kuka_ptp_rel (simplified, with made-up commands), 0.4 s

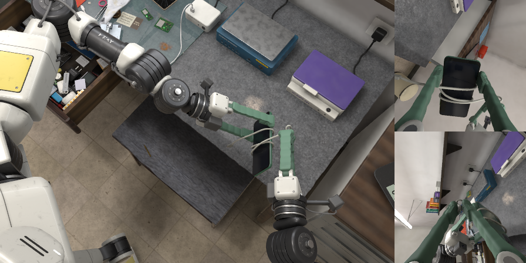R joints 79 1 -19 98 -62 -32 124, 694 94 610, 48 85 -19, 20 -32 -92, 9. L joints 113 59 -88 123 -22 -29 17, 677 170 509, 74 -53 -42, 46 -7 89, 75. Torso joints 361. Camera 406 -79 1416, 12 32 -94, 91 -41 -2

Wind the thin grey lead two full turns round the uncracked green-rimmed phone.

R: PTP_REL {A1 -4.11, A2 -0.26, A3 3.54, A4 -3.86, A5 0.60, A6 2.88, A7 5.81}
R: GRIP(0.5)
L: PTP_REL {A1 14.67, A2 -5.99, A3 2.68, A4 -7.59, A5 -28.38, A6 17.90, A7 15.88}
L: GRIP(65.6)
